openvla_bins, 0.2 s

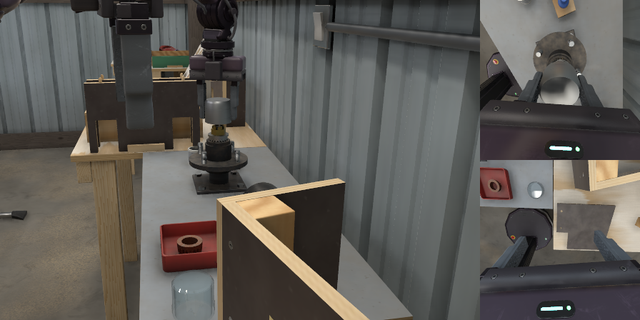R -99 -55 430, -1 95 31, 31 30 -90, 110. L -47 -100 1010, -1 95 31, 98 7 -19, 56. Base. Camera 382, 1 -95 -31

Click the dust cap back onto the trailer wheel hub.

128 128 128 128 128 128 255 128 140 132 128 128 128 102 128 128 128
